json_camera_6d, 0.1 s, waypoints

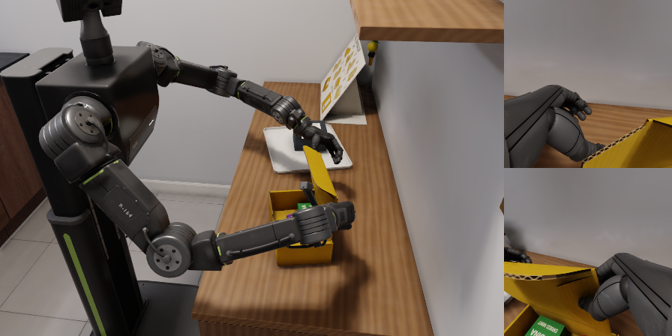R 199 98 991, -9 3 100, 99 -10 9, 1, tips 11 33 103, 17 46 104, 2 46 105, -9 45 99, -23 45 92. L 224 -21 1175, 14 96 -24, -99 12 -12, 46, tips 13 -10 105, 17 -69 105, 3 -69 105, -11 -69 102, -23 -71 92. Base. Camera 801, -2 -83 -56
{"right": {"position": [0.199, 0.098, 0.991], "rotation": [-0.100, -0.995, 0.020, 0.991, -0.097, 0.093], "gripper": 0.001, "thumb": [0.011, 0.033, 0.103], "index": [0.017, 0.046, 0.104], "middle": [0.002, 0.046, 0.105], "ring": [-0.009, 0.045, 0.099], "little": [-0.023, 0.045, 0.092]}, "left": {"position": [0.224, -0.021, 1.175], "rotation": [0.084, -0.253, -0.964, -0.986, 0.117, -0.116], "gripper": 0.046, "thumb": [0.013, -0.010, 0.105], "index": [0.017, -0.069, 0.105], "middle": [0.003, -0.069, 0.105], "ring": [-0.011, -0.069, 0.102], "little": [-0.023, -0.071, 0.092]}, "base": [0.000, 0.000, 0.000]}

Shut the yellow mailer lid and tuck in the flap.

{"right": {"position": [0.200, 0.102, 0.993], "rotation": [-0.092, -0.996, 0.022, 0.992, -0.089, 0.091], "gripper": 0.000, "thumb": [0.010, 0.061, 0.088], "index": [0.017, 0.028, 0.095], "middle": [0.004, 0.036, 0.101], "ring": [-0.010, 0.040, 0.097], "little": [-0.023, 0.045, 0.092]}, "left": {"position": [0.221, -0.018, 1.170], "rotation": [0.028, -0.274, -0.961, -0.996, 0.077, -0.050], "gripper": 0.048, "thumb": [0.013, -0.009, 0.105], "index": [0.018, -0.070, 0.105], "middle": [0.003, -0.069, 0.106], "ring": [-0.011, -0.069, 0.102], "little": [-0.023, -0.070, 0.092]}, "base": [0.000, 0.000, 0.000]}
